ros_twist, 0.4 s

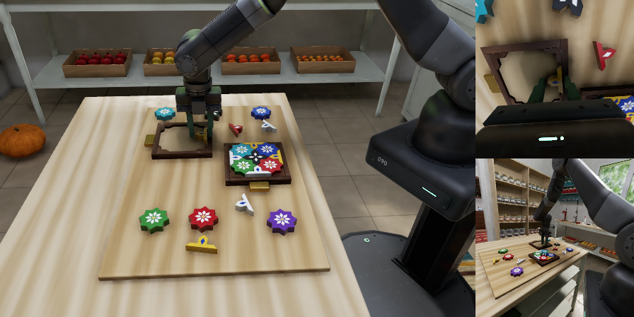R 502 -411 44, 0 0 -100, -89 46 0, 38. Base. Camera 839 334 566, -42 -68 -60, -86 51 1

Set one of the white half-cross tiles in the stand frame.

twist: {linear: {x: -0.021, y: 0.006, z: 0.051}, angular: {x: 0.01, y: 0.01, z: 0.07}}
gripper: {position: 0.038}
cmd_vel: {linear: {x: 0.000, y: 0.000}, angular: {z: 0.000}}
